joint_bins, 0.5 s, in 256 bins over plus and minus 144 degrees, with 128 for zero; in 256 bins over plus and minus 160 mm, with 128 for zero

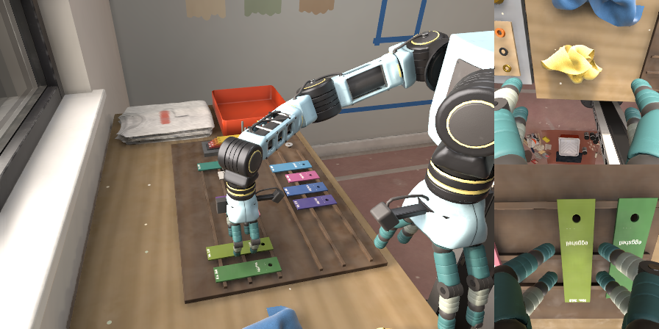R joints 68 12 -71 58 64 -90 -46, 572 -81 848, 0 0 -100, 4 100 0, 45, tips 19 -31 131, 19 31 131, -19 31 131, -19 -31 131. L joints 98 64 -78 114 -79 106 -38, 418 260 1071, 0 0 -100, 0 -100 0, 112, tips 19 66 131, 19 -66 131, -19 -66 131, -19 66 131. Torso joints 690. Base. Camera 704 509 1434, -20 -82 -54, -97 25 -1

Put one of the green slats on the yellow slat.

127 127 128 126 127 130 127 104 128 128 128 128 128 128 128 128 128 128 128 128 128 128 128 128 128 128 128 255 128 128 128 128 128 128 128 128 128 128 128 128 128 128 128 128
